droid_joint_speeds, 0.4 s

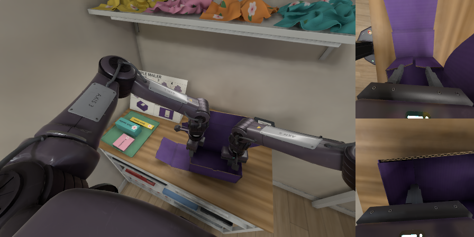R joints 86 11 -122 73 -62 3 144, 510 -88 51, 1 -8 -100, -18 98 -8, 0. L joints 95 24 -122 93 -60 3 71, 475 110 106, 0 0 -100, 100 4 0, 59. Torso joints 815. Base. Camera 126 34 725, 61 29 -74, 43 -90 0

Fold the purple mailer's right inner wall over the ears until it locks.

[-0.06, 0.08, -0.06, -0.05, 0.07, -0.04, -0.11, 1.00, 0.00, 0.00, 0.00, -0.01, 0.00, 0.00, 0.00, 0.46, 0.000, 0.000, 0.000, 0.000]
